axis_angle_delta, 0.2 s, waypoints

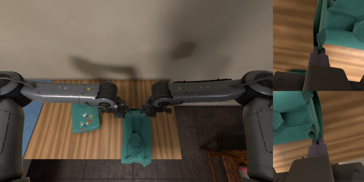R 372 -63 168, 9 11 -99, 100 0 9, 4. L 370 78 168, 9 -11 -99, -100 0 -9, 4. Base. Head 0 66. Camera 220 0 814, 41 0 -91, 0 -100 0

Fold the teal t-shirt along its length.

right position: -2.0 0.0 1.6; rotation: 0.20 -0.98 0.00 2.6; gripper: 0.0
left position: -2.1 0.0 1.5; rotation: -0.16 -0.99 0.00 3.0; gripper: 0.0
base: 0.0 0.0 0.0
